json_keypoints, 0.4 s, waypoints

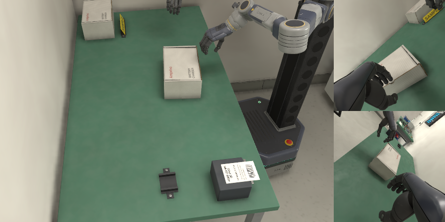R 492 -284 192, 14 -1 -99, 30 95 3, 60, tips 15 9 124, 21 84 126, 4 85 125, -12 85 122, -27 87 109. L 442 47 160, 11 -3 -99, -96 24 -12, 32, tips 15 -23 124, 21 -71 125, 4 -71 125, -13 -71 122, -28 -73 109. Base. Camera 975 1133 1019, -20 -66 -72, -95 30 -1
{"right": {"points": [475.5, -282.7, 310.5, 480.2, -322.0, 190.4, 503.9, -245.7, 193.0], "thumb": [14.6, 9.5, 124.3], "index": [21.4, 83.9, 125.8], "middle": [4.3, 84.8, 125.5], "ring": [-12.4, 85.1, 121.7], "little": [-27.4, 87.2, 108.8]}, "left": {"points": [428.6, 50.9, 278.7, 416.9, 53.9, 156.5, 467.3, 41.1, 162.5], "thumb": [15.4, -23.4, 124.3], "index": [21.1, -70.6, 125.0], "middle": [3.8, -70.9, 124.9], "ring": [-12.8, -70.8, 121.6], "little": [-27.5, -73.0, 108.9]}, "base": [0.0, 0.0, 0.000]}

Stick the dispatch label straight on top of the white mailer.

{"right": {"points": [475.0, -281.1, 311.5, 479.8, -320.6, 191.4, 503.5, -244.1, 194.0], "thumb": [14.7, 9.2, 124.3], "middle": [4.3, 84.6, 125.5], "little": [-27.5, 87.8, 109.4]}, "left": {"points": [421.2, 220.7, 263.0, 434.7, 218.0, 140.9, 483.2, 206.7, 157.9], "thumb": [15.5, -23.0, 124.4], "index": [21.1, -70.1, 125.4], "middle": [3.8, -71.0, 125.3], "little": [-27.4, -73.5, 108.9]}, "base": [0.0, 0.2, 0.000]}
